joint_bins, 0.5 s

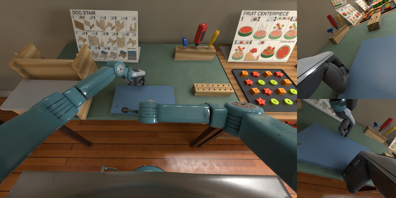R joints 57 12 -89 101 20 -94 113, 407 17 815, -6 19 -98, 93 -35 -13, 0, tips 21 44 80, 18 43 123, 6 43 74. L joints 57 13 -56 55 65 -46 -11, 600 43 817, -8 -18 -98, -78 63 -5, 0, tips 21 -44 80, 16 -54 126, 6 -44 75. Torso joints 327. Base. Camera 132 1 1371, 56 1 -83, 2 -100 0

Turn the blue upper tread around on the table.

132 144 128 134 133 137 125 0 128 128 128 128 128 128 128 128 128 121 141 128 148 116 129 150 0 128 128 128 130 134 126 128 128 128 128 128 128 128
